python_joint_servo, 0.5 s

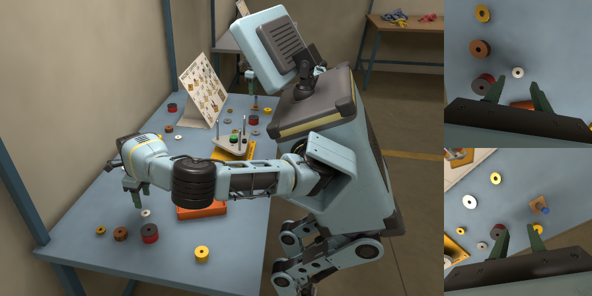R joints 118 88 -74 103 94 -105 28, 404 -529 135, -1 0 -100, -21 -98 0, 37. L joints 140 44 -117 84 -74 79 -139, 582 313 80, 0 0 -100, 10 -100 0, 52. Torso joints 371. Base. Camera 94 932 774, 26 -79 -56, -95 -31 -1
right.servo_j([2.060, 1.532, -1.294, 1.806, 1.636, -1.825, 0.497])
right.gripper.move(0.037)
left.servo_j([2.443, 0.768, -2.045, 1.472, -1.297, 1.380, -2.426])
left.gripper.move(0.052)
torso.move(0.371)
base.move(0.000, 0.000, 0.000)

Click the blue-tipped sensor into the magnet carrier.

right.servo_j([1.985, 1.565, -1.308, 1.606, 1.574, -1.737, 0.133])
